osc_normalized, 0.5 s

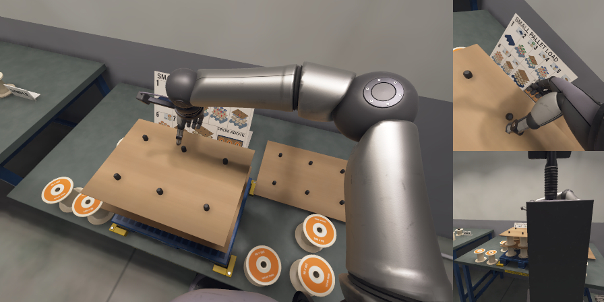R 481 143 320, -24 25 -94, 95 -16 -28, 73, tips 13 -5 104, 18 80 106, 3 82 105, -11 83 102. Base. Camera 123 5 757, 57 4 -82, 7 -100 0

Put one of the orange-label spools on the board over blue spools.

[-0.003, 0.003, 0.041, 0.000, 0.000, 0.000, -0.32, -0.001, 0.045, 0.001, -0.001, -0.045, 0.001, 0.001, -0.049, -0.001, 0.000, -0.046, -0.001, 0.000, 0.000, 0.000]
